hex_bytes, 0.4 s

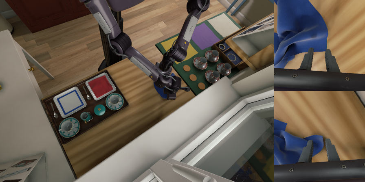R 318 830 288, 18 98 0, -2 0 -100, 28. L 259 833 441, 0 100 0, -95 0 31, 26. Base. Camera 886, 11 93 35, 99 -12 0

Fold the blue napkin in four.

7E57FF921800800800BEE7FA7FF978800800800C2F800800800
